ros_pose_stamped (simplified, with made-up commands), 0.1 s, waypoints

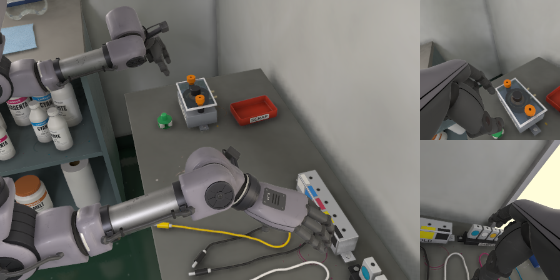R 495 -220 185, 30 -2 -95, 84 -47 27, 96, tips 15 -12 123, 26 105 124, 5 106 125, -16 106 122, -40 102 103. L 354 365 231, 34 -4 -94, -12 -99 0, 27, tips 15 -18 124, 23 -75 126, 5 -44 74, -11 -40 66, -27 -38 60. Base. Camera 241 -656 838, 16 73 -66, 97 -26 -5
right_pose: {position: {x: 0.4946, y: -0.2198, z: 0.1845}, orientation: {x: 0.849, y: 0.506, z: 0.124, w: 0.088}}
right_gripper: {position: 0.0960}
right_thumb: {thumb_x: 0.0150, thumb_y: -0.0121, thumb_z: 0.1231}
right_index: {index_x: 0.0259, index_y: 0.1054, index_z: 0.1244}
right_middle: {middle_x: 0.0050, middle_y: 0.1063, middle_z: 0.1253}
right_ring: {ring_x: -0.0161, ring_y: 0.1062, ring_z: 0.1217}
right_little: {little_x: -0.0397, little_y: 0.1020, little_z: 0.1032}
left_pose: {position: {x: 0.3544, y: 0.3647, z: 0.2309}, orientation: {x: 0.983, y: -0.060, z: 0.174, w: 0.010}}
left_gripper: {position: 0.0265}
left_thumb: {thumb_x: 0.0147, thumb_y: -0.0178, thumb_z: 0.1242}
left_index: {index_x: 0.0230, index_y: -0.0750, index_z: 0.1257}
left_middle: {middle_x: 0.0050, middle_y: -0.0437, middle_z: 0.0743}
left_ring: {ring_x: -0.0113, ring_y: -0.0401, ring_z: 0.0665}
left_little: {little_x: -0.0270, little_y: -0.0375, little_z: 0.0599}
base: {forward: 0.0000, left: 0.0000, turn_left: 0.000}

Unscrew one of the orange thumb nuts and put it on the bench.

right_pose: {position: {x: 0.4938, y: -0.2195, z: 0.1841}, orientation: {x: 0.849, y: 0.507, z: 0.122, w: 0.087}}
left_pose: {position: {x: 0.3533, y: 0.3649, z: 0.2311}, orientation: {x: 0.982, y: -0.057, z: 0.178, w: 0.012}}
left_gripper: {position: 0.0264}
left_thumb: {thumb_x: 0.0147, thumb_y: -0.0181, thumb_z: 0.1242}
left_index: {index_x: 0.0232, index_y: -0.0752, index_z: 0.1257}
left_middle: {middle_x: 0.0050, middle_y: -0.0437, middle_z: 0.0737}
left_ring: {ring_x: -0.0113, ring_y: -0.0409, ring_z: 0.0661}
left_little: {little_x: -0.0270, little_y: -0.0376, little_z: 0.0604}
base: {forward: 0.0357, left: 0.0057, turn_left: 0.000}
